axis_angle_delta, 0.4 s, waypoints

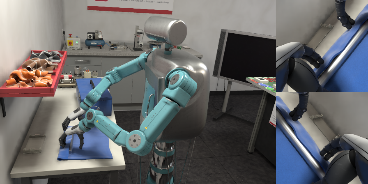R 520 -102 31, 7 2 -100, 97 23 7, 72, tips 15 4 124, 21 91 125, 4 90 126. L 522 50 30, 8 -2 -100, -97 25 -8, 71, tips 15 -4 124, 21 -90 125, 4 -90 125. Base. Camera 441 1133 768, -21 -91 -37, -98 20 6

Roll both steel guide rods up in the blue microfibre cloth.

right position: -1.6 0.0 -0.1; rotation: -0.24 0.97 0.07 0.3; gripper: 7.0; thumb: 0.0 0.0 0.0; index: 0.0 -0.4 0.0; middle: 0.0 0.0 0.0
left position: -1.6 0.0 -0.2; rotation: 0.07 1.00 -0.03 0.5; gripper: 6.9; thumb: 0.0 0.0 0.0; index: 0.1 0.4 0.0; middle: 0.0 0.0 0.0
base: 0.0 0.0 0.0
